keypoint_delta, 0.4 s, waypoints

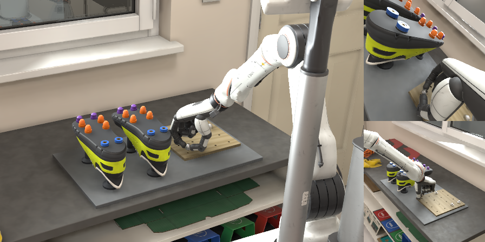R 55 944 1741, -4 100 2, -88 -4 48, 4, tips 24 48 154, 26 83 156, 9 62 95, -14 57 85, -31 57 77. Base. Camera 981, 2 44 90, 100 -4 0

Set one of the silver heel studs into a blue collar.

R477433481496501502504501498t500502499i500498499m500500500r500501499l501500500 B500500500
